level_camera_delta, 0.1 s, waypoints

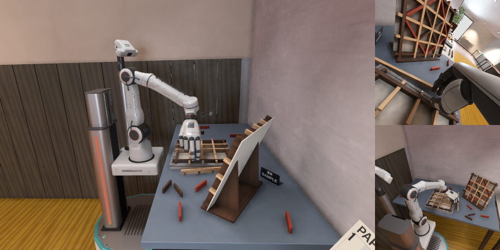R 28 485 1016, 1 100 -9, -5 -9 -99, 13, tips 21 50 176, 34 83 178, 9 84 178, -14 57 93, -31 56 84. Base. Camera 554, -1 29 96, 100 3 0

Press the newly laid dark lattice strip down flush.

R500505500500500501501t500499500i500500500m500499499r500500500l501500499 B500500500
